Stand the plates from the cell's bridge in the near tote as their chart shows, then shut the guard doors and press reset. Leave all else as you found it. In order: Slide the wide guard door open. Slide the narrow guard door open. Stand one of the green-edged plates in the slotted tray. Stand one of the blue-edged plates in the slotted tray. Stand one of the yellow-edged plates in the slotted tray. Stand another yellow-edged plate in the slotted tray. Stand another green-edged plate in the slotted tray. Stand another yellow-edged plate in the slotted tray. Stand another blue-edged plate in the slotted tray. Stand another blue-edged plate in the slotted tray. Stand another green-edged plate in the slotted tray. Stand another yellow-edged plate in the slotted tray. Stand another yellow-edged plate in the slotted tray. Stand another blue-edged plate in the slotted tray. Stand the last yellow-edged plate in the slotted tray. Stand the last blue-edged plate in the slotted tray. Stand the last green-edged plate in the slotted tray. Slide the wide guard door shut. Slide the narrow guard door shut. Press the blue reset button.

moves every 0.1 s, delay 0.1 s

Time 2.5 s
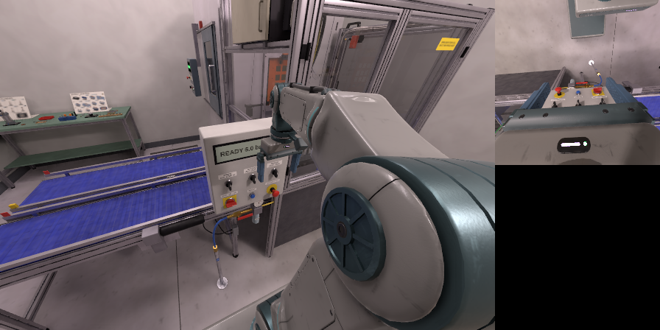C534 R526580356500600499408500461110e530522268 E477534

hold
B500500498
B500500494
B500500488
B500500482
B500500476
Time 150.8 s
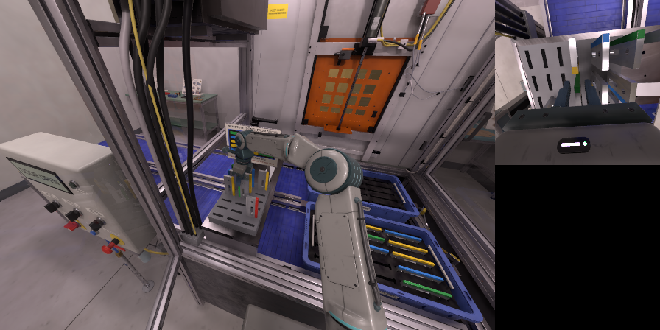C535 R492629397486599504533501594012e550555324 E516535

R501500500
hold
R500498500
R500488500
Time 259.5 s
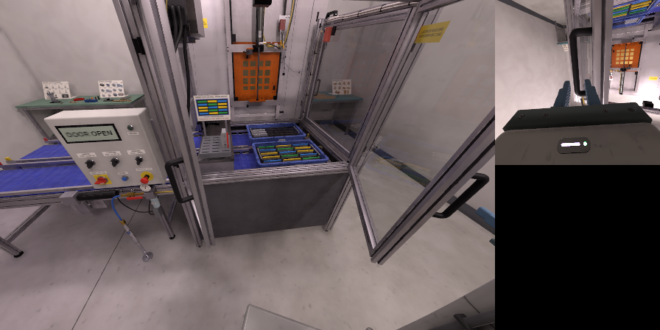C535 R652582319526513596403500526027e564523259 E516535

R502500501
R501500500
hold
hold
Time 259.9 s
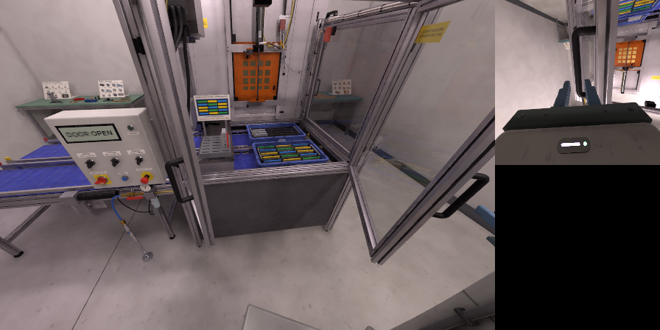C535 R652582319526512596404500527027e565524260 E516535

hold
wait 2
R500500501
hold
hold
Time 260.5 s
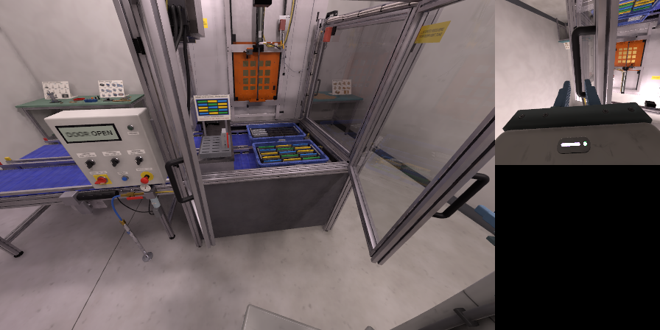C535 R652582319526512596404500527027e565524260 E516535

hold
R502502510502500500515
R505505521504500499500
R508507531506500498500
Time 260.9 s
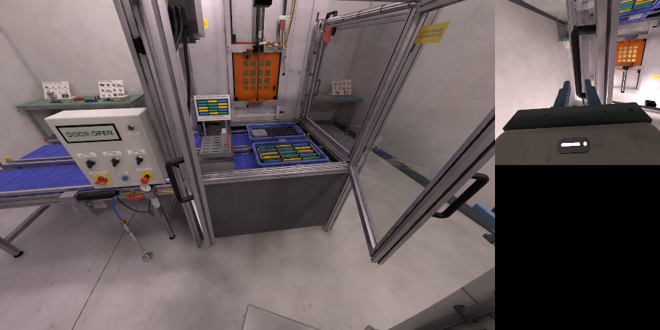C535 R653582322526510596404500527041e566524261 E516535

R508507533506500498500
R506506528506500499500
R505504522505500499500
R503502512
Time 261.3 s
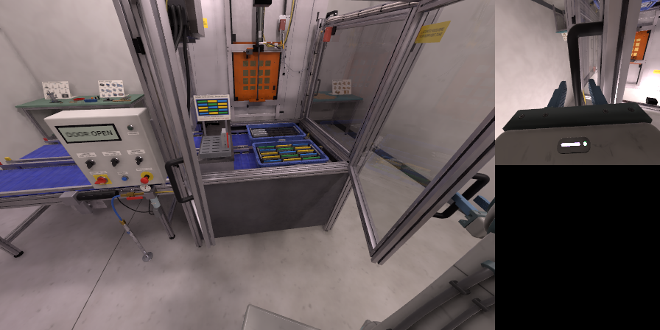C535 R656585334527502596404499527042e573527269 E516535

R501501504501500499460
R500500499500500500460
R500500499500500500460
hold
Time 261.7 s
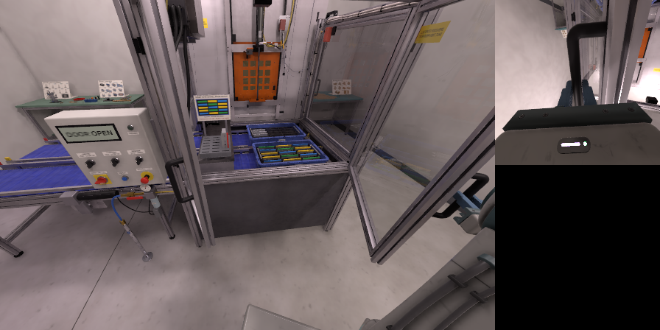C535 R657585336526500596404500526018e575528271 E516535

R498500501
R489500504500498500500
R476500508500496500500
R459500514500493500500
R448500519500491500500
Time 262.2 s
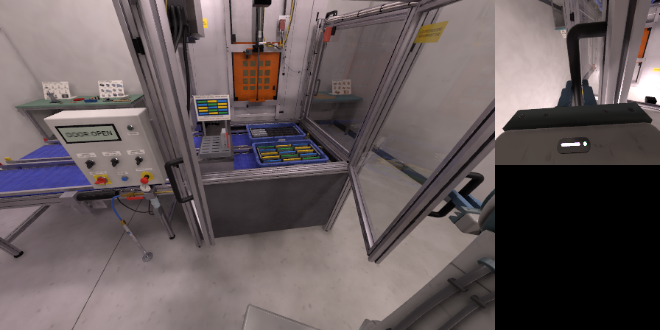C535 R652585338526500597403500526018e572527270 E516535

R443500524500490500500
R444500526500490500500
R445500528500490500500
R447500529500492500500
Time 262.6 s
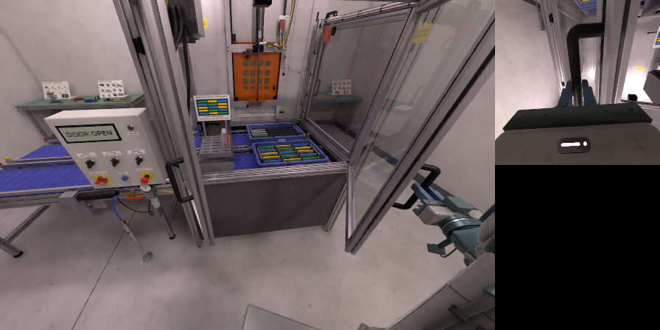C535 R630585346514500599401500514018e563524265 E516535

R446500532500492500500
R448500533500493500500
R450500535500493500500
R452500536500493500500
